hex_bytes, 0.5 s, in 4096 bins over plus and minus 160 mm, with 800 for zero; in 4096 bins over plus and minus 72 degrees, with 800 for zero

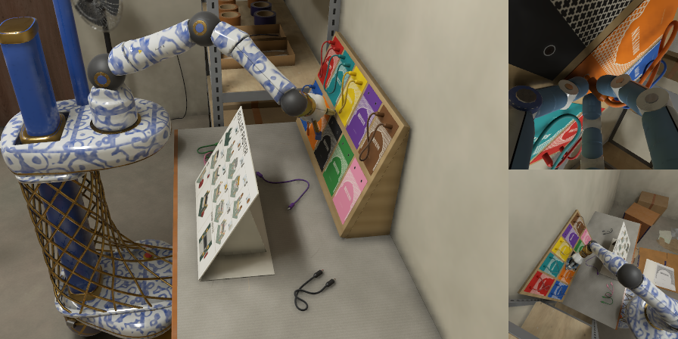R 214 786 1453, 43 51 75, -88 3 48, 9, tips 0 -14 146, 12 6 148, -10 4 149. Base. Camera 963, 0 57 82, 100 1 0

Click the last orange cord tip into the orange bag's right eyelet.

8047DA80F800800800FFF800800800800800800800800800800800800
